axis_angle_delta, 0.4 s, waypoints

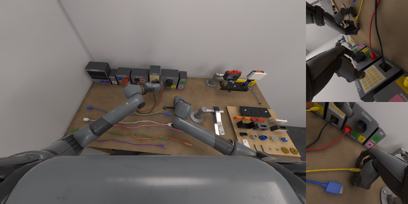R 464 -155 821, 6 1 -100, 96 -26 6, 11, tips 17 27 108, 26 65 109, 6 44 75, -13 40 67. L 592 -31 935, 94 -25 -24, 28 95 13, 14, tips 25 -24 124, 26 -75 124, 6 -35 76, -12 -33 68. Base. Head 0 58. Camera 119 0 1440, 53 0 -85, 0 -100 0

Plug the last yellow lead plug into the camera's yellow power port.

right position: 0.0 0.0 -0.4; gripper: 1.1; thumb: 0.0 0.0 0.0; index: 0.0 0.0 0.0; middle: 0.0 0.0 0.0; ring: 0.0 0.0 0.0
left position: 0.0 0.0 0.0; thumb: 0.0 0.0 0.0; index: 0.0 0.0 0.1; middle: 0.0 -0.1 0.0; ring: 0.0 0.0 -0.1
base: 0.0 0.0 0.0
